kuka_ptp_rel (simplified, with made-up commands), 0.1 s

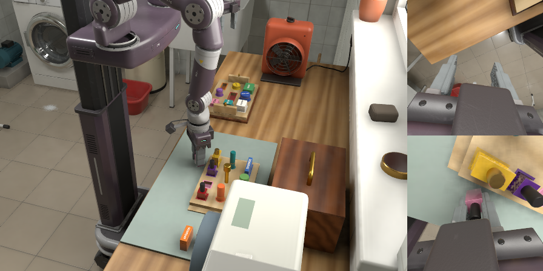R joints 9 53 46 90 0 -9 -46, 328 -228 886, 0 0 -100, 61 -79 0, 24. L joints 58 26 34 104 1 16 -94, 234 470 1061, 0 -1 -100, -58 -82 1, 60. Torso joints 922. Base. Camera 636 -1183 1722, -23 77 -60, 95 30 1

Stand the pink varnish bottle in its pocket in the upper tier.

R: PTP_REL {A1 0.02, A2 -0.93, A3 0.02, A4 0.76, A5 0.05, A6 0.14, A7 -0.07}
R: GRIP(0.1)
